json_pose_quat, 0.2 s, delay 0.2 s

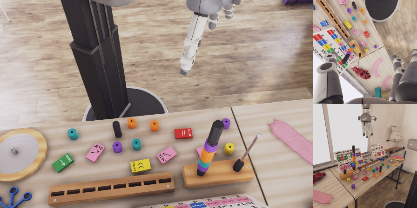R 483 -251 496, 0 0 -100, 0 100 0, 152, tips 0 -93 176, 30 125 157, 0 90 178, -30 125 157. Base. Camera 608 -735 896, -27 53 -80, 89 46 0
{"arm": {"position": [0.483, -0.251, 0.496], "rotation": [0.000, 0.000, -1.000, 0.000], "gripper": 0.152, "thumb": [0.000, -0.093, 0.176], "index": [0.030, 0.125, 0.157], "middle": [0.000, 0.090, 0.178], "ring": [-0.030, 0.125, 0.157]}, "base": [0.000, 0.000, 0.000]}

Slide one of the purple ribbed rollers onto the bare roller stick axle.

{"arm": {"position": [0.487, -0.243, 0.474], "rotation": [-0.016, -0.017, -1.000, 0.002], "gripper": 0.142, "thumb": [0.000, -0.081, 0.176], "index": [0.030, 0.124, 0.157], "middle": [0.000, 0.079, 0.178], "ring": [-0.030, 0.124, 0.157]}}
